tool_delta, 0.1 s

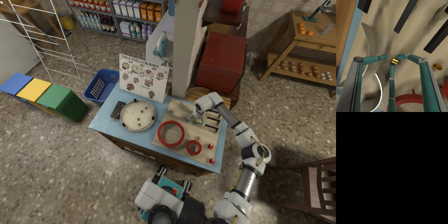R 209 954 438, 3 99 10, -35 11 -93, 32, tips 0 -22 199, 20 11 200, -19 11 200. Base. Camera 1797, 0 88 47, 100 0 0

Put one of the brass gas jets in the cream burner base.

R500500500500500500493t500500500i491495499m509495499
